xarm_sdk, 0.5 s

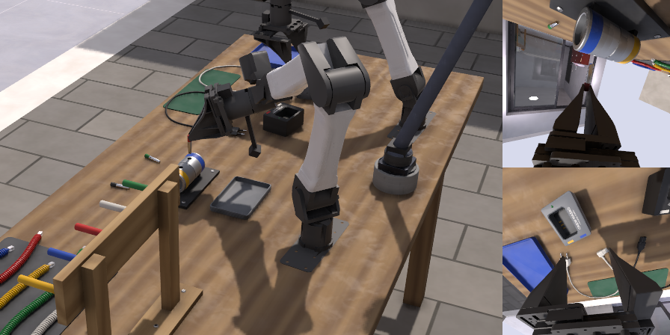R 398 -297 115, -4 -3 -100, 0 100 -3, 75. L 393 227 117, 83 46 -32, -49 87 -1, 9. Camera -460 1596 984, 40 -77 -51, -88 -47 3
right.set_servo_cartesian([397.9, -296.7, 114.8, -178.2, -2.6, 179.8])
right.set_gripper_position(850)
left.set_servo_cartesian([393.4, 226.8, 116.8, -178.1, 71.3, -148.7])
left.set_gripper_position(97)

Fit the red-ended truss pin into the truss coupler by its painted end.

right.set_servo_cartesian([397.9, -296.7, 114.8, -178.2, -2.6, 179.9])
left.set_servo_cartesian([393.9, 225.9, 105.7, -178.1, 71.6, -148.5])
left.set_gripper_position(0)
